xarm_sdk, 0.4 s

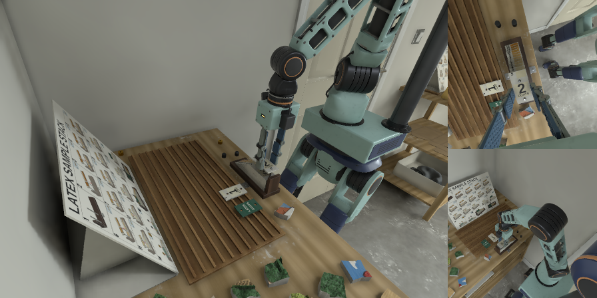R 378 26 107, 0 -1 -100, -100 2 0, 41. Base. Camera 832 460 533, -47 -69 -55, -85 52 7
arm.set_servo_cartesian([378.2, 25.9, 106.9, -179.8, -0.4, -91.0])
arm.set_gripper_position(251)
base.move(0.0, 0.0, 0.0)

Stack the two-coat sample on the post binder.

arm.set_servo_cartesian([378.1, 25.8, 82.4, -179.7, -0.3, -90.9])
arm.set_gripper_position(197)
base.move(-0.1, 0.2, 0.0)
